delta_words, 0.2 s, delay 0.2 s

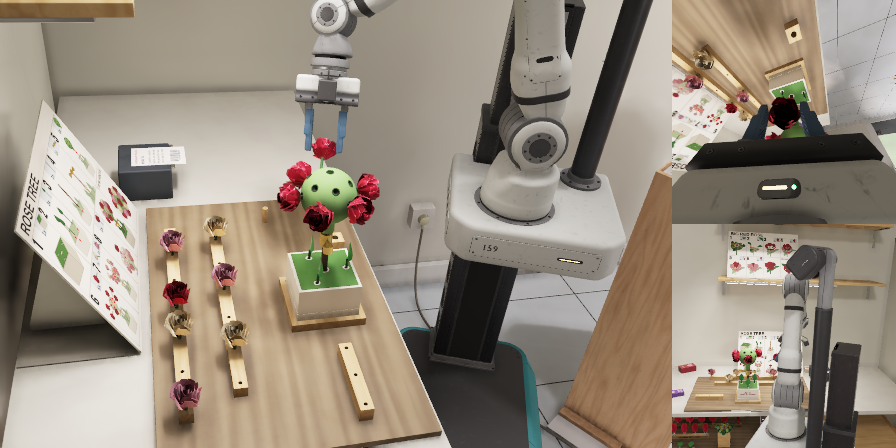R 27 615 1130, -1 89 -45, 100 -2 -6, 45. Base. Camera 870, 5 57 82, 100 -8 0

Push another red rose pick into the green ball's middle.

R right 33 up 8 near 22 tipnear 14 cw 10 tipright 6 close 10 B500500500
